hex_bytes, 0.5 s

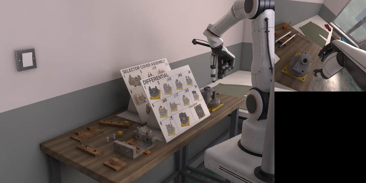R 447 410 1591, -1 100 0, 65 0 76, 56, tips 21 24 178, 32 113 180, 8 89 170, -14 57 94, -30 55 84. Base. Camera 1457, 0 29 96, 100 2 0

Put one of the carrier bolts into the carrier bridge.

80080080080080080049A7FE6AE7D17959347BF81E73D57A800800800800800800800800800
